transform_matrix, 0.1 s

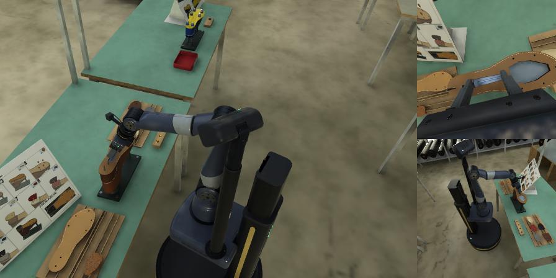R 465 109 212, 45 12 -88, 28 -96 1, 61. Base. Camera -262 831 1318, 28 -64 -72, -88 -47 8
matrix: 0.847 0.283 0.450 0.465 0.255 -0.959 0.124 0.109 0.467 0.010 -0.884 0.212; gripper: 0.061
base: 0.000 0.000 0.000

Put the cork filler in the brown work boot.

matrix: 0.800 0.422 0.426 0.445 0.373 -0.907 0.196 0.124 0.469 0.002 -0.883 0.248; gripper: 0.063
